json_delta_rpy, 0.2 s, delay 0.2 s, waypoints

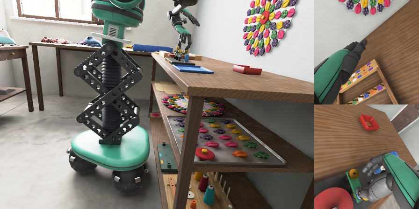R 405 71 898, 0 1 -100, 63 -78 -1, 39, tips 19 17 125, 24 71 125, 6 71 126, -10 40 64, -22 39 58. L 471 393 1053, 0 0 -100, -100 0 0, 29, tips 56 -104 74, 27 -143 97, 5 -153 102, -18 -145 97, -39 -121 88. Base. Camera 144 -1160 916, 10 94 -31, 99 -7 9

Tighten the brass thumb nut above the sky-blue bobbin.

{"right": {"position": {"x": -11.3, "y": -20.6, "z": -0.1}, "rotation": {"roll": -0.1, "pitch": 0.0, "yaw": 0.1}, "grip": 0.32, "thumb": {"thumb_x": -5.6, "thumb_y": 9.9, "thumb_z": -1.1}, "index": {"index_x": -0.2, "index_y": 0.9, "index_z": 0.0}, "middle": {"middle_x": 0.0, "middle_y": 0.1, "middle_z": 0.0}, "ring": {"ring_x": 0.0, "ring_y": 0.0, "ring_z": 0.8}, "little": {"little_x": 1.0, "little_y": 0.0, "little_z": 1.2}}, "left": {"position": {"x": -0.3, "y": -0.7, "z": 0.4}, "rotation": {"roll": 0.1, "pitch": 0.2, "yaw": 0.0}, "grip": 0.32, "thumb": {"thumb_x": -0.2, "thumb_y": -0.2, "thumb_z": -0.1}, "index": {"index_x": 0.5, "index_y": -0.6, "index_z": -0.5}, "middle": {"middle_x": 0.2, "middle_y": 0.3, "middle_z": 0.5}, "ring": {"ring_x": -0.1, "ring_y": -0.1, "ring_z": -0.1}, "little": {"little_x": -0.4, "little_y": -2.3, "little_z": -3.0}}, "base": {"forward": 0.0, "left": 0.1, "turn_left": 0.0}}
